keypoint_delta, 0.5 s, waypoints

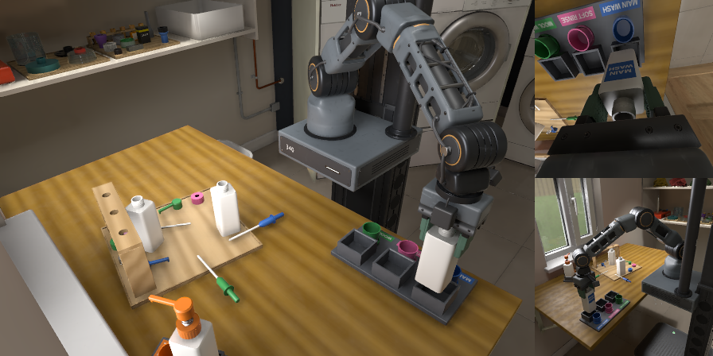R 292 477 503, -1 100 0, 69 1 -72, 52. Base. Camera 647, -3 55 84, 100 5 0

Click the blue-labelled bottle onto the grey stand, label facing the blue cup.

R508502496507501493496500505 B500500500
